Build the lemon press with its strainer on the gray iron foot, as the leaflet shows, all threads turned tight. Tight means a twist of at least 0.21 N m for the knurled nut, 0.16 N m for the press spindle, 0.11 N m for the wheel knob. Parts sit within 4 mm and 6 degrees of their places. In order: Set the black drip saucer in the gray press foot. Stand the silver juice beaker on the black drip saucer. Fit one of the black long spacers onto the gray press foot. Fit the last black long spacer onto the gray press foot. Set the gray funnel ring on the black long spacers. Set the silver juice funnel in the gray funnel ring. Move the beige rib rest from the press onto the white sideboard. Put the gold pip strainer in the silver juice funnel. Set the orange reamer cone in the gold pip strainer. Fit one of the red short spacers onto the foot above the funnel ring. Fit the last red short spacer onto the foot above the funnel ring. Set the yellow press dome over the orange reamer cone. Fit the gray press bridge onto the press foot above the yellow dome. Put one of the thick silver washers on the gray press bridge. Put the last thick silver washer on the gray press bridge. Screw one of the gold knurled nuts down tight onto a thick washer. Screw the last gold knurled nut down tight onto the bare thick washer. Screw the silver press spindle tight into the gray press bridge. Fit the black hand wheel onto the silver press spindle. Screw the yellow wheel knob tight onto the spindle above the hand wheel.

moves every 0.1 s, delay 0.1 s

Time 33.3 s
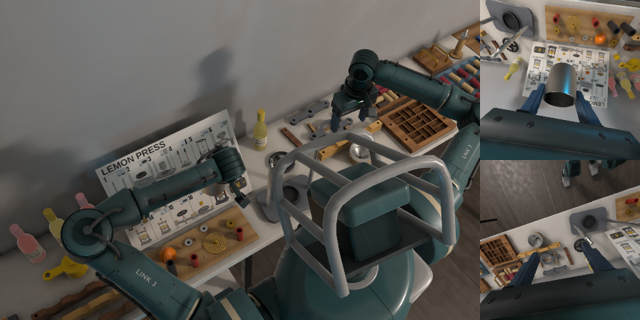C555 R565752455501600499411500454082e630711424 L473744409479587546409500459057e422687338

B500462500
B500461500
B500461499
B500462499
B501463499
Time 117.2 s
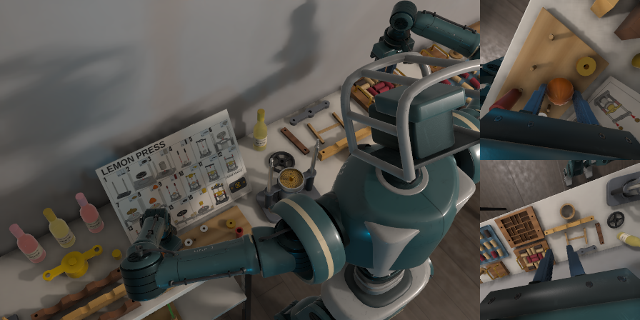C555 R596752501501600499411501455026e662713470 L434829391500600499419500559051e441724335

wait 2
L500492500
L501482501
L505472503
L511465506
L518460509
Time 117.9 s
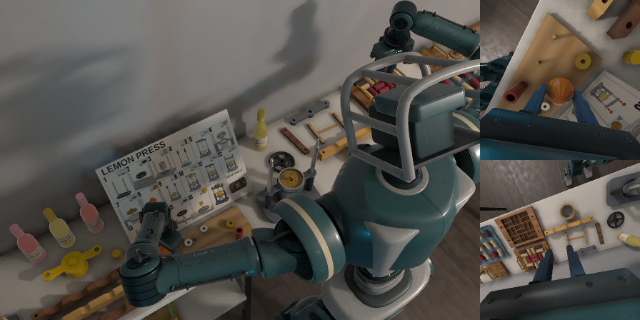C555 R596752501501600499411501455026e662713470 L436818393499600500419500559051e442721330

L523457512
L525456513500501500500
L525456512e499490501
L525457512e500489505
L525457513e499490508
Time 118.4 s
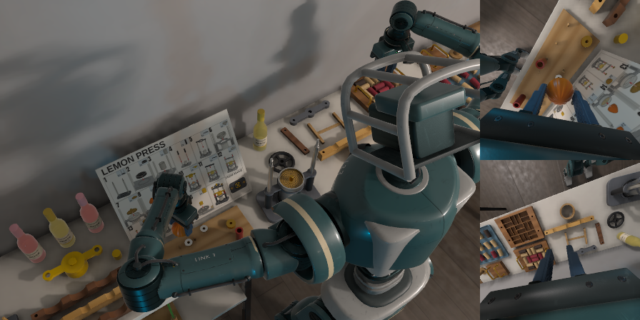C555 R596752501501600499411501455026e663713470 L449794400499600500420499559051e442716329

L525457513e498490510
L526457513499501500500e497488513
L526458514e497485517
L527460515500501499500
L531462516500501499500
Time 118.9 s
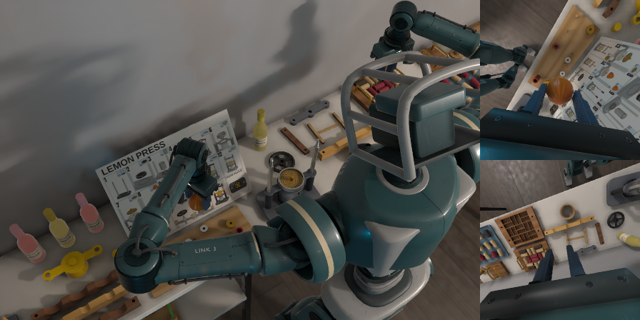C555 R596752501501600499411501455026e663713470 L463770408499600500420500560051e441709337

L535466518
L539474520500501500500
L542480522e504481542
L544487523e507481544
L546493524500501499500e511484548
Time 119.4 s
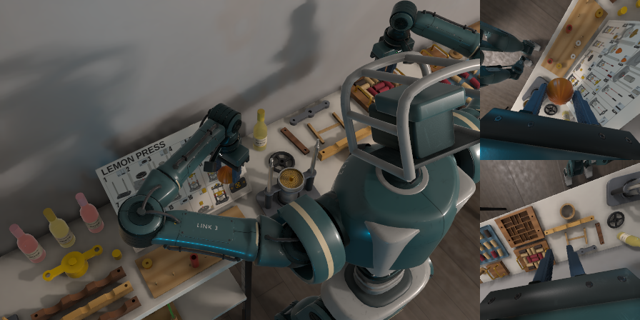C555 R596752501501600499411501455026e662713470 L485757420499600499421500561051e442699358

L546497524e515487549
L546499524e518489548
L547500524e522491548
L547501524501501500500e526493547
L546504524e529496545
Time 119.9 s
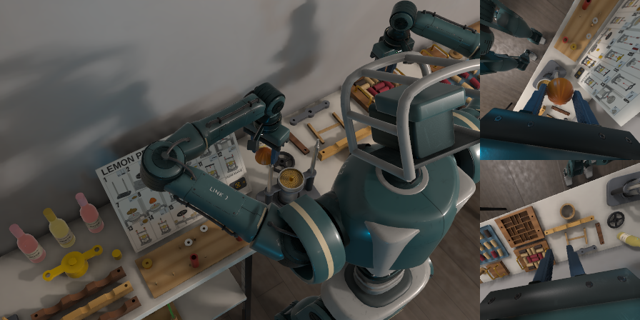C555 R596752501501600500411501455026e662713470 L510756434499600499422500562051e453693385

L543509523500501499500e529501541
L536522519500501499500e525508535
L526536513e519516527
L513546507501501500500e511523519
L503550503e503525511
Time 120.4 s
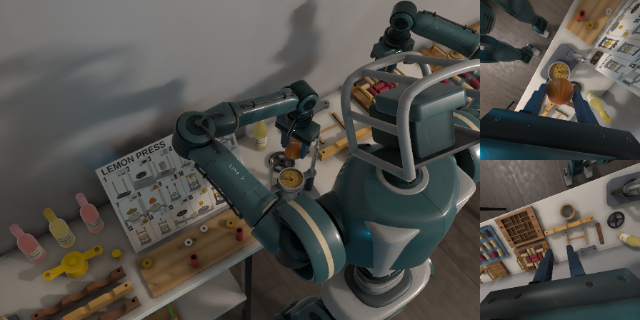C555 R596752501501600499411501455026e663713470 L527771442499600499423500564051e465699403

L499547500e502525508
L500540499e502520506
L500530500e501516504
L500520500e500512502
L500510500e500506501
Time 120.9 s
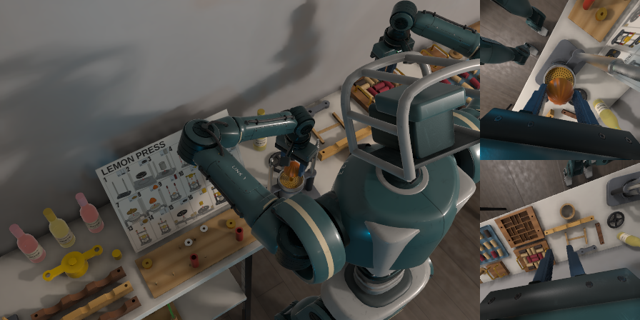C555 R596752501501600499411501455026e663713470 L527790442500600500423500564051e466709406

hold
hold
hold
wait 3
L500503500501500499500
L500507499502500498500
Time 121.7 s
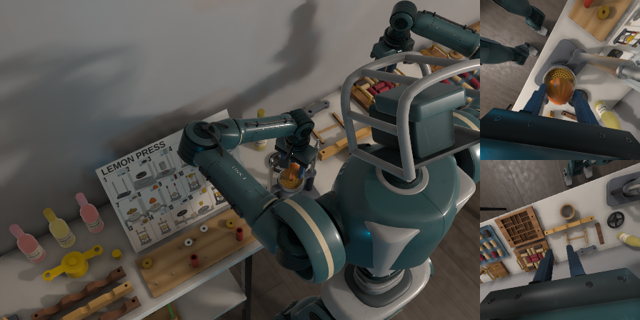C555 R596752501501600499411501455026e663713470 L527792442500600501423500564051e466710406

L500510499502500498500
L500510499
L500510500501500499500
L500509500
hold
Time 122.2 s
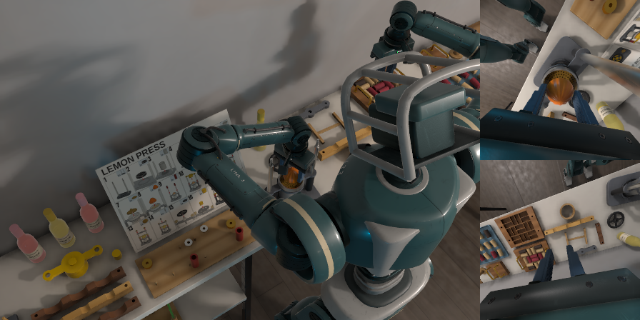C555 R596752501501600499411501455026e663713470 L527797442502600503423500564051e465714406

L500501500
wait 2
L500503500
L500506500
L500506500
L500505500
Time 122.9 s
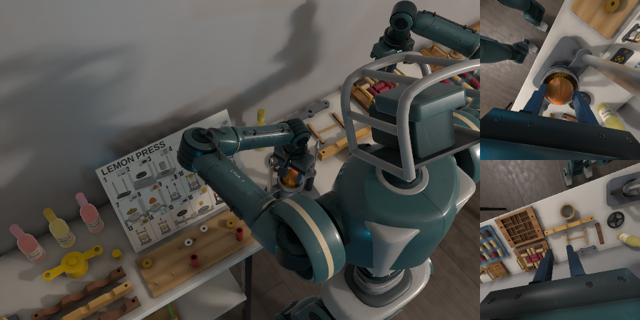C555 R596752501501600499411501455026e663713470 L527799442502600503423500564051e465715406

L500503500
hold
hold
L500500500500500500511
hold
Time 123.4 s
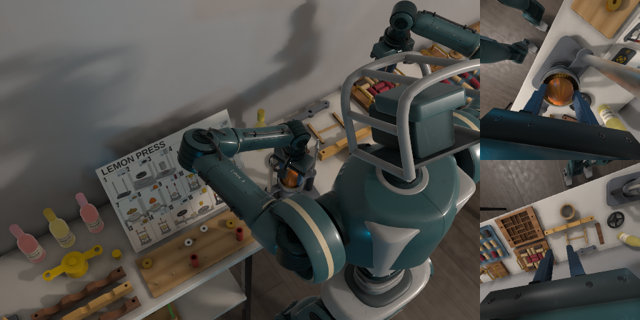C555 R596752501501600499411501455026e663713470 L527800442502600503423500564051e465716406

hold
hold
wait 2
R492500495500496502530 L500491500
R482501490502491505500 L500482500
R469502483503485508500e496497503 L499472500e497481496
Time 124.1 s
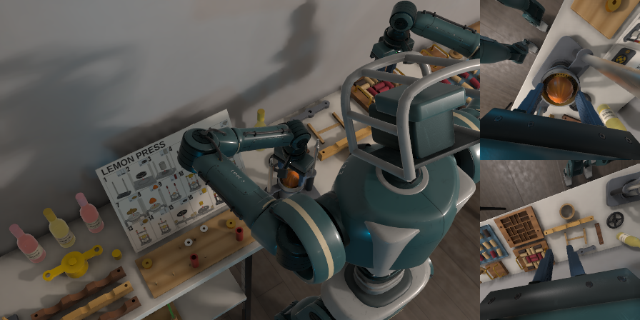C555 R594752499499600500413499451035e662713471 L527797442503600503423500564062e465714405

R459502477504481510500 L497466499500499500500
R453501473505478512500 L489463496500495500500
R451502471505477513500 L480461491499491500500
R451501471505477513500 L474460489499488500500
R450502470505476513500 L470459488499486500500e481476468
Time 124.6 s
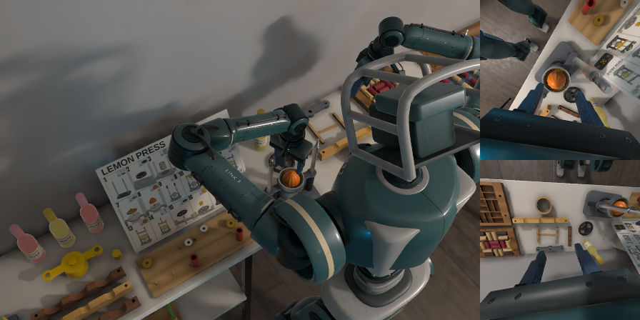C555 R571753485477597503439489422056e656713475 L521778440502600503417500556062e458702396

R450501470506476513500e479502513 L467462487499485500500
R450501470506476514500e478501512 L465466485499484501500
R450501470505476514500 L463473484499483501500
R451501470505476513500 L461480484499482500500
R451500470505477513500 L460487484499482500500
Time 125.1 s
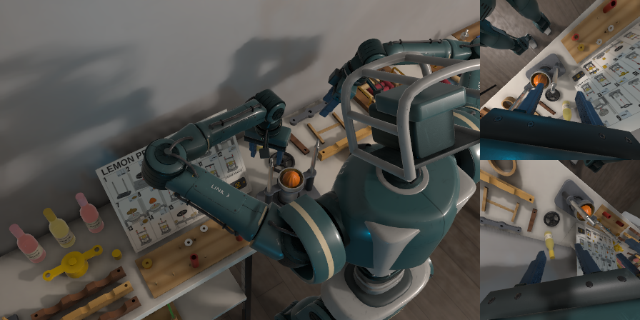C555 R546754470455589498479487403056e645715481 L504761432501600502405500532062e450694379

R451501469505477513500 L459493483499482500500
R455501471505478512500 L460498483499482500500
R459501473505480512500e467508507 L460499484499482501500e491504463
R469500480504485509500 L460499484499482501500
R481500487502490506500 L461499484500482500500
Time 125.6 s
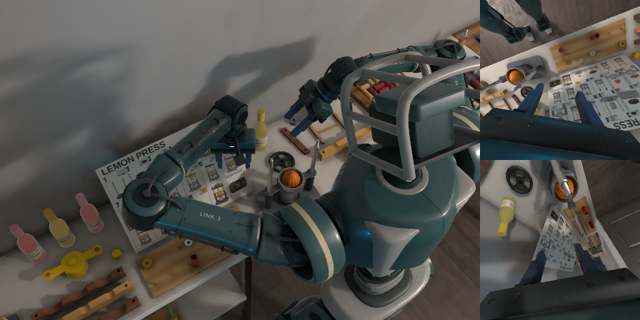C555 R520755452439577482526497403056e623720486 L480757422500600501400500494062e442697354

R491500494501495503500 L460498483499482500500
R497500499 L460497483499483501500
L460496484499482501500
L461495484499482500500
L461493484500483500500e503503477
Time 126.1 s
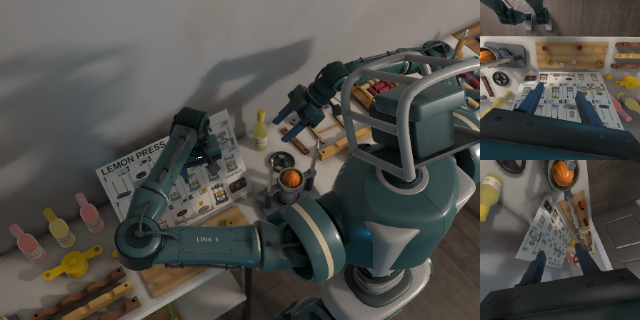C555 R516754450437575479532500405056e621721487 L458755412500600500408500461062e442703338

L463492485500484500500e503502479
L472493488499487501500
R500500500 L481496492499491501500
L491498496
L497499499500499500500
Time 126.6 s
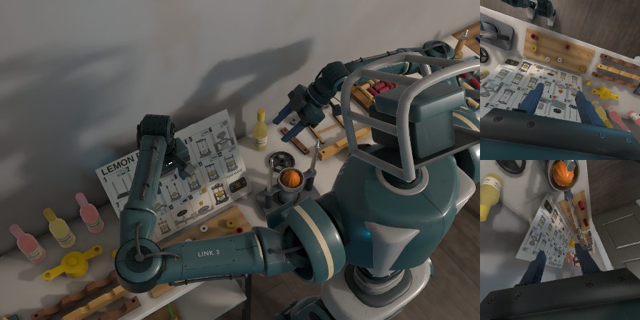C555 R516754450437575479532500405056e621721487 L443752406500600499420499440062e443704331

hold
hold
hold
B496500500
B485500500
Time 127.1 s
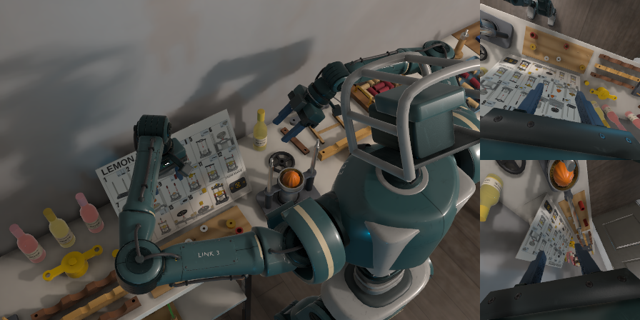C555 R516755450438575479532500405056e621721486 L443752405500600499420499440062e443704330

B474500499
B471500499
B482500500
B494501500
B501505500
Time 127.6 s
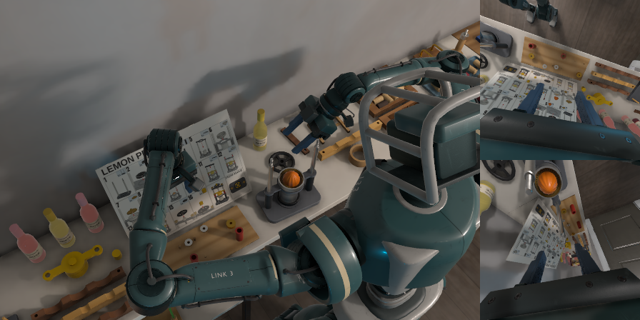C555 R522754440437575479532500405056e627721477 L449752396500600499420499440062e449704322

B501510500
B498515500
B496520500
B496523500
B495526500
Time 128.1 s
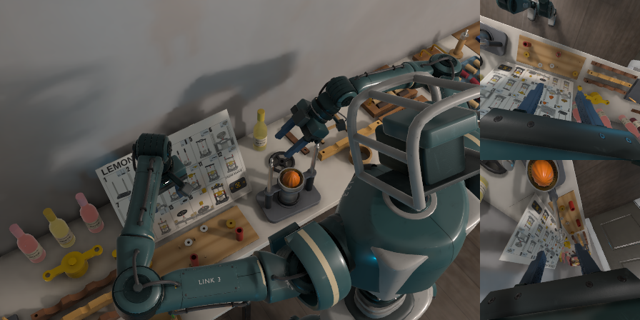C555 R515754435437575479532500405056e620721472 L441752391500600499420499440062e442704316

B495530500
B494533500
B494535500
B493535500
B493537499
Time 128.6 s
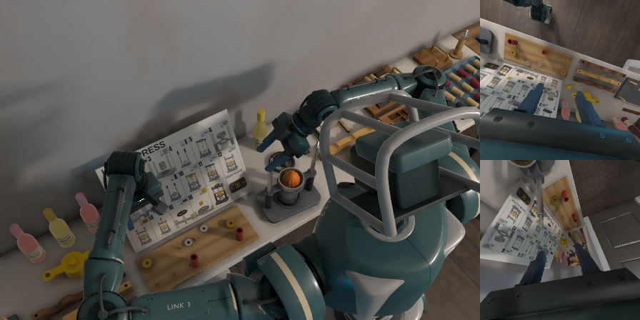C555 R501755423437575479532500405056e606721459 L428752379500600499420499440062e428704304

B494537499
B494536500
B494536500
B494534500
B494532500
